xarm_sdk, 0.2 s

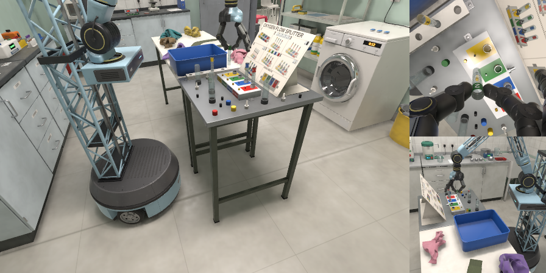R 670 65 998, -1 0 -100, 96 -28 -1, 13, tips 0 -20 175, 30 96 176, 0 17 177, -30 95 176. Base. Camera 518 -1096 1290, -1 80 -60, 100 -3 -5
arm.set_servo_cartesian([670.4, 64.9, 998.5, -179.3, 0.0, 73.6])
arm.set_gripper_position(74)
arm.move_thumb(0.0, -19.5, 175.1)
arm.move_index(30.3, 95.7, 176.3)
arm.move_middle(0.0, 17.1, 177.4)
arm.move_ring(-30.3, 95.2, 176.4)
base.move(0.0, 0.0, 0.0)

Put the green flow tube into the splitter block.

arm.set_servo_cartesian([716.5, 43.8, 981.3, -179.9, 0.0, 73.6])
arm.set_gripper_position(0)
arm.move_thumb(0.0, -10.8, 171.6)
arm.move_index(30.3, 95.5, 176.4)
arm.move_middle(0.0, 2.4, 171.8)
arm.move_ring(-30.3, 95.1, 176.5)
